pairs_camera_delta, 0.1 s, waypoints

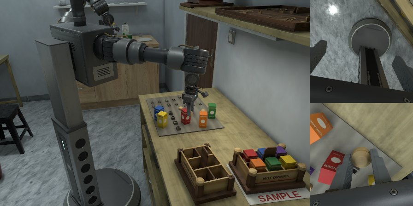R 195 51 1272, 2 89 46, -45 42 -79, 29. L -300 -358 1572, 2 89 46, 69 31 -65, 110. Base. Camera 770, -2 -89 -46

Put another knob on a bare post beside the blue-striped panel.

R: position x=+19 y=+35 z=-75 rotation rx=-0.4 ry=-1.3 rz=-0.9 grip=-29 | L: position x=+0 y=-1 z=+0 rotation rx=+0.1 ry=+0.7 rz=+0.3 | base forward=+0 left=+0 turn_left=+0.0
